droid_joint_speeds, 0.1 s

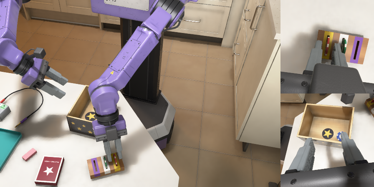R joints 97 22 73 53 121 94 -118, 603 -57 163, -24 66 -71, 94 35 0, 52. L joints 103 -2 26 45 -38 -61 88, 718 167 43, 33 24 -91, 57 -82 -1, 22. Torso joints 688. Camera 1180 387 828, -67 -20 -71, -30 95 2

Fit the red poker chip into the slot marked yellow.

[0.00, 0.01, 0.00, 0.01, 0.00, -0.01, 0.01, 0.45, 0.33, 0.07, 0.03, 0.27, 0.09, -0.11, 0.02, 0.76, 0.000]
